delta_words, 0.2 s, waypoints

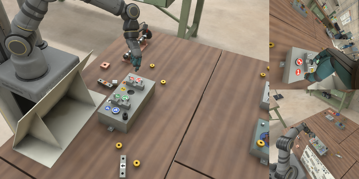R 1 634 791, -15 99 2, 31 6 -95, 29, tips 12 11 104, 13 67 106, 5 37 62. Base. Camera 1635, 0 70 71, 100 0 0

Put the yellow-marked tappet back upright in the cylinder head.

R left 42 up 11 away 16 tipnear 4 cw 12 tipleft 9 open 1t500500500m500500500 B500500500
